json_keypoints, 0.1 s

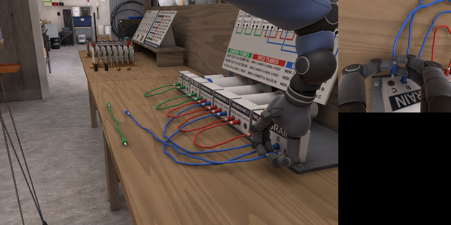R 654 -845 37, 1 35 -94, 18 92 34, 3, tips 0 -15 157, 15 8 161, -15 13 159. Base. Camera 63 -1278 391, 53 79 -32, 83 -56 0
{"arm": {"points": [652.3, -887.0, 149.4, 651.7, -855.9, 32.9, 655.9, -834.6, 40.9], "thumb": [0.0, -15.2, 157.2], "index": [15.2, 7.7, 160.9], "middle": [-15.2, 13.1, 159.3]}, "base": [0.0, 0.0, 0.000]}

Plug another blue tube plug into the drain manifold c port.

{"arm": {"points": [658.5, -889.4, 148.3, 657.9, -856.7, 32.4, 661.3, -838.2, 39.3], "thumb": [0.0, -0.7, 148.5], "index": [15.2, -7.1, 151.6], "middle": [-15.2, 0.5, 152.1]}, "base": [0.2, 0.0, 0.001]}
